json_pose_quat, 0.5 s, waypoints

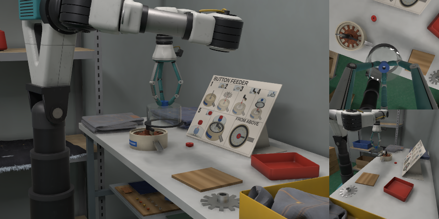R 413 -56 215, 0 1 -100, -36 -93 -1, 26, tips 0 -18 199, 16 9 199, -18 11 199. Base. Camera -540 -1317 467, 59 79 -17, 80 -60 0
{"arm": {"position": [0.413, -0.056, 0.215], "rotation": [0.003, -0.984, 0.181, -0.001], "gripper": 0.026, "thumb": [0.000, -0.018, 0.199], "index": [0.016, 0.009, 0.199], "middle": [-0.018, 0.011, 0.199]}, "base": [0.000, 0.000, 0.000]}

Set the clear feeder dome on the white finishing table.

{"arm": {"position": [0.401, -0.079, 0.100], "rotation": [-0.003, -0.933, 0.360, 0.004], "gripper": 0.012, "thumb": [0.000, 0.005, 0.191], "index": [-0.011, -0.005, 0.187], "middle": [0.010, -0.007, 0.187]}}
